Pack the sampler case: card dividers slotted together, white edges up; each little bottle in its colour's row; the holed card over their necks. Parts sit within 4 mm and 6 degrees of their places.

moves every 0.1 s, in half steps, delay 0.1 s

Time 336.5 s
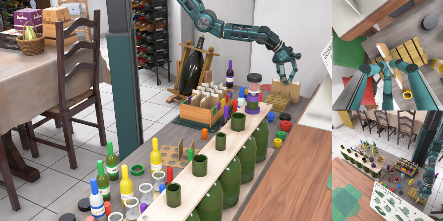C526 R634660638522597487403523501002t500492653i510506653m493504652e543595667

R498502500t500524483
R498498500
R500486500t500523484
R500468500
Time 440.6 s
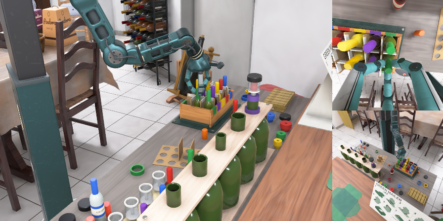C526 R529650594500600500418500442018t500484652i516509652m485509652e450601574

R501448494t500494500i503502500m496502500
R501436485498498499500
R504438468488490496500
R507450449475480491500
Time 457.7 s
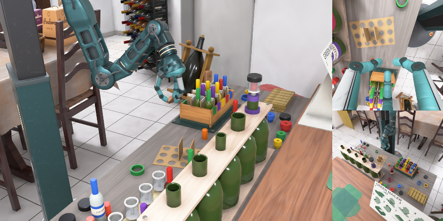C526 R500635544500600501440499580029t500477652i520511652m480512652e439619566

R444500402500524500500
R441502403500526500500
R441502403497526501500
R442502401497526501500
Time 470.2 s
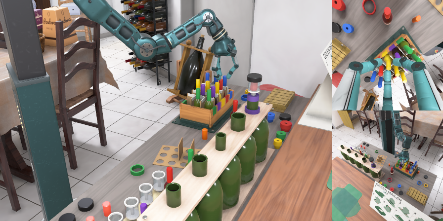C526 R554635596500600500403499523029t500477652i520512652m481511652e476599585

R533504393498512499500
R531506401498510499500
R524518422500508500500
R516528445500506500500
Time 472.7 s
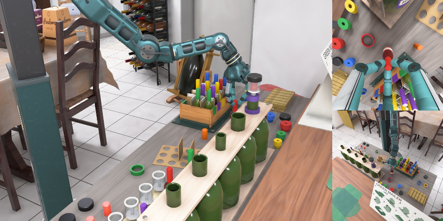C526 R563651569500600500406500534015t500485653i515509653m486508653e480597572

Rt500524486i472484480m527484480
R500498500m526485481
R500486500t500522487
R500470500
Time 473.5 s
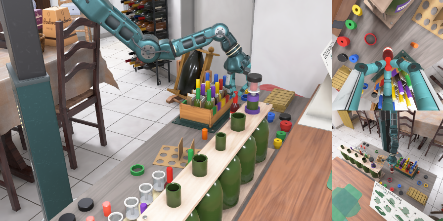C526 R563637569500600500406500533011t500487652i513508651m488507651e482596572

R499394502500498500500
R497404505
R494424520499498502500
R490442536499498502500
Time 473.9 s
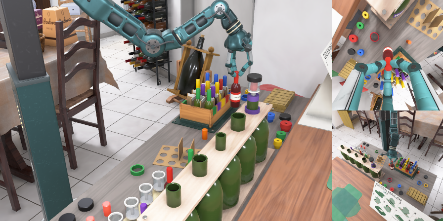C526 R562620570501600500405501532011t500487652i513508651m488507651e485592572

R481456560
R472464582502498501500
R469466597502496501500
R467464600500496500500
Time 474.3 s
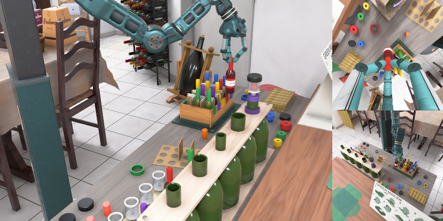C526 R557611586500600501405500530011t500487652i513508651m488507651e486589581

R468462603
R468462603500498500500
R468462601
R469464597502496501500
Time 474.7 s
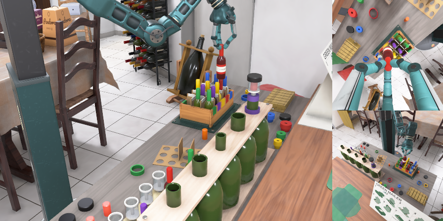C526 R551603607500600500404500528011t500487652i513508651m488507651e485587593

R473470583
R478482566
R486502543
R492526523500498500500
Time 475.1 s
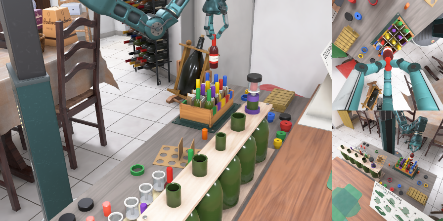C526 R547599620500600501404500527011t500487652i513508651m488507651e484584601

R495554509
R498574504500498500500
R498576499500498500500
R498562499
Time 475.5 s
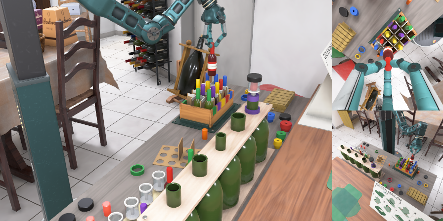C526 R546611622500600500403500526011t500487652i513508651m488507651e480588601

R500542500
R500526500
hold
hold
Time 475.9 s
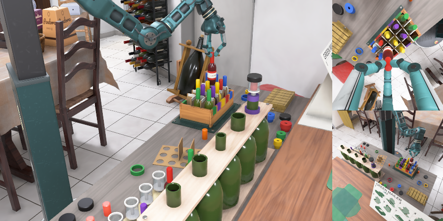C526 R546620622500600500403500525011t500487652i513508651m488507651e477593599

hold
R500498500
hold
R501506498
R501516498
R501522498
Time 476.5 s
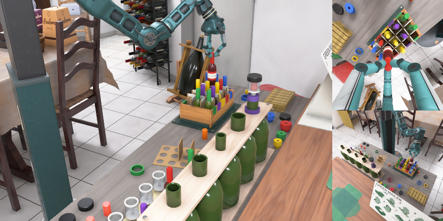C526 R546620622500600500403500525011t500487652i513508651m488507651e477593599

R500524500
R500536500
R500552500
R500568500
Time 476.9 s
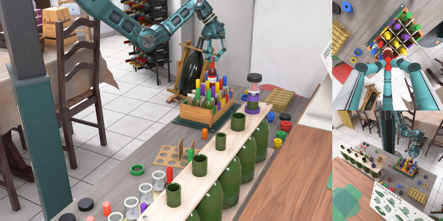C526 R546626622500600500403500525011t500487652i513508651m488507651e475595598

R498578499
R497576501
R497564501t500517491i479487486m520489487
R497546501t500506497i492495496m507496496
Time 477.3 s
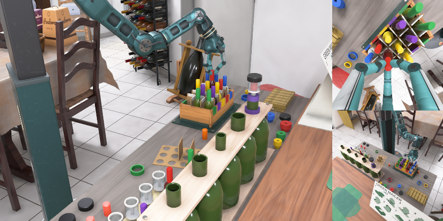C526 R546641622500600500403500525011t500487652i513508651m488507651e472598596

R498528499t500499500i501500500m499500500
R500512500t500499500
Rt500499500i501501500m499501500
hold
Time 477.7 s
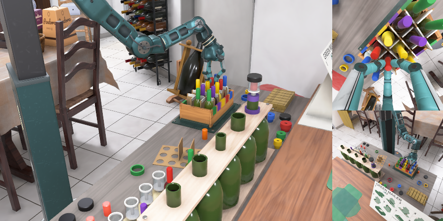C526 R546648622500600500403500525015t500485652i515509652m486508652e471600596

Rt500499499
R500498500t500499499i501501499m499501499
R498484499t500497499i502501499m498501499
R499466497t500498500i502501500m498501500
R499448493500504500500t500495501i503502501m496502501
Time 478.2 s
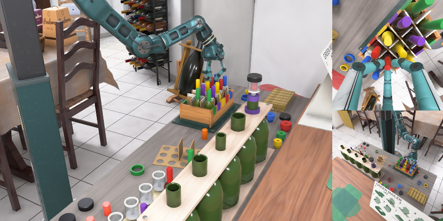C526 R546646622500600500403500525020t500483651i517510651m484509651e471600596

R497438485500508500500t500495501
R490446468500512500500i502501501m497502501
R483460448499514502500i502501500
R476480421499516502500t500499500
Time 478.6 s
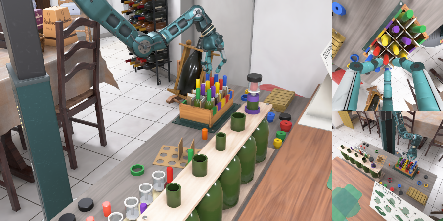C526 R545635617501600501405500531028t500477652i519511652m481511652e472599595

R472494401499520502500
R466502389500522500500
R466502386500522500500
R466502386499520502500
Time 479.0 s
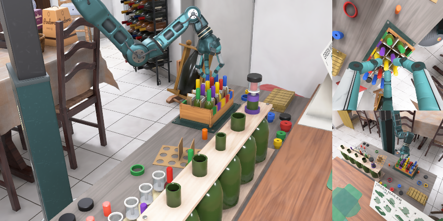C526 R539634597501600501410500544029t500477652i520512652m481511652e468605587

R465502388499520502500
R465504388499522502500
R466504389499522502500
R467502387499522502500
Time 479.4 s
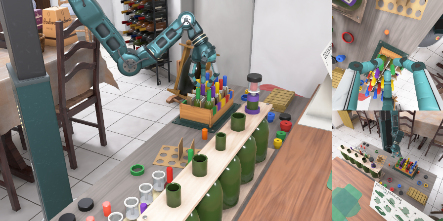C526 R531634574500600501418500557029t500477652i520512652m481511652e462610576

R466502386498520499500
R465502388498520499500
R466502389497520501500
R467502387499522502500
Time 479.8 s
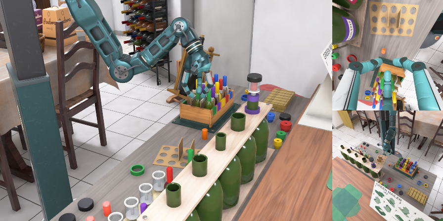C526 R524635551501600501427500569029t500477652i520512652m481511652e457613568

R467502387499522502500
R466502386500522500500
R465502388498522499500
R465502388498522499500
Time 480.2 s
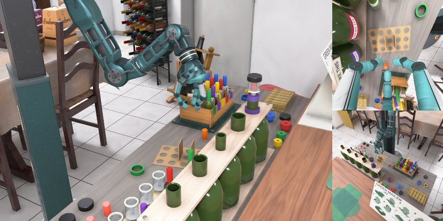C526 R517635528500600501439499579029t500477652i520512652m481511652e454614559

R466502389497520501500
R466502389499520502500
R466502389499522502500
R466502386498522499500
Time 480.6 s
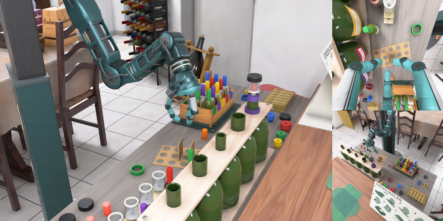C526 R510636505500600501451499587029t500477652i520512652m481511652e454613550

R466500386498522499500
R466500386498520499500
R466502389499520502500
R466504393499520502500
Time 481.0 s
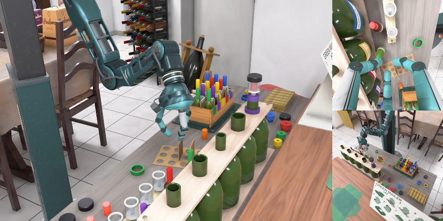C526 R503636482500600501465499594029t500477652i520512652m481511652e454609539

R470504400498520499500
R476516421498516499500
R482528445498514499500
R491534470497510501500
